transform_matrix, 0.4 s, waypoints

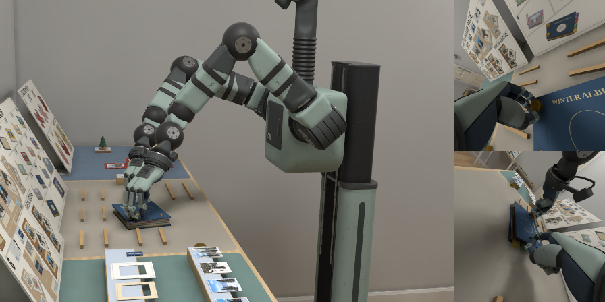R 522 76 14, 8 20 -98, 34 92 21, 0, tips 28 66 79, 24 95 101, 5 34 54, -8 31 49. L 535 258 34, 0 -1 -100, -71 -70 0, 11, tips 13 -29 104, 21 -57 106, 4 -48 104, -9 -35 48. Base. Camera 655 1667 469, -22 -96 -19, -97 22 3
right matrix: -0.938 0.339 0.077 0.522 0.348 0.916 0.199 0.076 -0.003 0.213 -0.977 0.014; gripper: 0.000; thumb: 0.028 0.066 0.079; index: 0.024 0.095 0.101; middle: 0.005 0.034 0.054; ring: -0.008 0.031 0.049
left matrix: 0.703 -0.711 0.004 0.535 -0.711 -0.703 -0.005 0.258 0.007 0.001 -1.000 0.034; gripper: 0.011; thumb: 0.013 -0.029 0.104; index: 0.021 -0.057 0.106; middle: 0.004 -0.048 0.104; ring: -0.009 -0.035 0.048
base: 0.000 0.000 0.000

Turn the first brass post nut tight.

right matrix: -0.937 0.342 0.066 0.520 0.348 0.922 0.167 0.074 -0.004 0.180 -0.984 0.005; thumb: 0.027 0.067 0.080; index: 0.023 0.081 0.105
left matrix: 0.419 -0.908 0.003 0.536 -0.908 -0.419 -0.006 0.258 0.007 0.000 -1.000 0.035; gripper: 0.000; thumb: 0.013 -0.044 0.098; index: 0.018 -0.041 0.101; middle: 0.005 -0.043 0.101
